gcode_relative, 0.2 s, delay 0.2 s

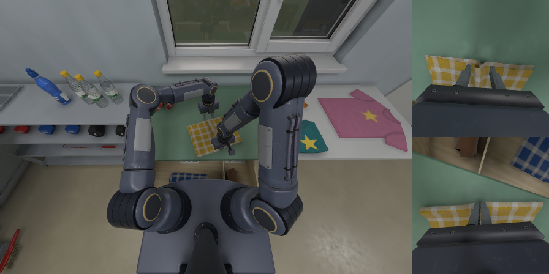R 371 -85 779, 5 2 -100, -40 92 0, 3. L 569 -16 805, -5 -2 -100, 35 -94 0, 41. Base. Head 0 60. Camera 40 0 1481, 50 0 -87, 0 -100 0

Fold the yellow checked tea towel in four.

T1 G91 G1 X0.0 Y0.0 Z0.0 A0.0 B0.0 C0.0 S1.9
T2 G91 G1 X-0.2 Y-0.5 Z-8.6
